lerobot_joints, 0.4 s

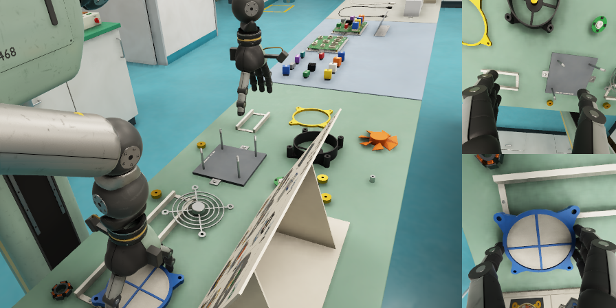R joints 94 33 -123 112 -61 0 79, 406 -164 23, -14 1 -99, 4 100 1, 116, tips 0 -67 146, 23 63 148, 0 67 147, -23 63 148. L joints -35 127 14 124 -52 10 -126, 415 376 154, 0 0 -100, 0 -100 0, 126, tips 0 76 145, 23 -74 147, 0 -74 147, -23 -74 147. Torso joints 757. Base. Camera 777 -467 573, -39 74 -54, 91 42 -8
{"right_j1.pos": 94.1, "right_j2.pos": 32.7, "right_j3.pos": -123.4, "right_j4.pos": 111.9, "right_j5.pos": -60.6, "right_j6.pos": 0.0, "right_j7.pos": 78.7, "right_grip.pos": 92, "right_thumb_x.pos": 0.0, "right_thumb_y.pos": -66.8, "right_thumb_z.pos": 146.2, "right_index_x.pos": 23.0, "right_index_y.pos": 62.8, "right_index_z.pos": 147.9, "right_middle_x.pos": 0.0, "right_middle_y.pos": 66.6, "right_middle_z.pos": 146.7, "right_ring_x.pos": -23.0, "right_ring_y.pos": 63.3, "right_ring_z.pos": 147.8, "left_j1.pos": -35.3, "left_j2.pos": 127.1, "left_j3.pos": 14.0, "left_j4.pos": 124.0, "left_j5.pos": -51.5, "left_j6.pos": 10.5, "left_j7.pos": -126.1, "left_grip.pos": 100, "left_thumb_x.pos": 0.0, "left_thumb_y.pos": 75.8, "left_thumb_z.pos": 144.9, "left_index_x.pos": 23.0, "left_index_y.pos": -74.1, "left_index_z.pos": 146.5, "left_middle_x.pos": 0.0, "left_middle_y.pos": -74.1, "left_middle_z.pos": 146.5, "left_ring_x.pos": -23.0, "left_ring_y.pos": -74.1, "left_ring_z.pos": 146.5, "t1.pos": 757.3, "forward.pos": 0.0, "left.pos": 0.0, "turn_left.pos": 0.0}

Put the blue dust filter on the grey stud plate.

{"right_j1.pos": 95.5, "right_j2.pos": 33.1, "right_j3.pos": -122.5, "right_j4.pos": 113.3, "right_j5.pos": -61.9, "right_j6.pos": 1.0, "right_j7.pos": 79.4, "right_grip.pos": 80, "right_thumb_x.pos": 0.0, "right_thumb_y.pos": -59.3, "right_thumb_z.pos": 147.3, "right_index_x.pos": 23.0, "right_index_y.pos": 61.3, "right_index_z.pos": 148.2, "right_middle_x.pos": 0.0, "right_middle_y.pos": 59.2, "right_middle_z.pos": 148.3, "right_ring_x.pos": -23.0, "right_ring_y.pos": 60.4, "right_ring_z.pos": 147.8, "left_j1.pos": -35.3, "left_j2.pos": 127.1, "left_j3.pos": 13.9, "left_j4.pos": 124.0, "left_j5.pos": -51.5, "left_j6.pos": 10.5, "left_j7.pos": -126.2, "left_grip.pos": 100, "left_thumb_x.pos": 0.0, "left_thumb_y.pos": 75.8, "left_thumb_z.pos": 144.9, "left_index_x.pos": 23.0, "left_index_y.pos": -74.1, "left_index_z.pos": 146.5, "left_middle_x.pos": 0.0, "left_middle_y.pos": -74.1, "left_middle_z.pos": 146.5, "left_ring_x.pos": -23.0, "left_ring_y.pos": -74.1, "left_ring_z.pos": 146.5, "t1.pos": 757.4, "forward.pos": 0.0, "left.pos": 0.0, "turn_left.pos": 0.0}
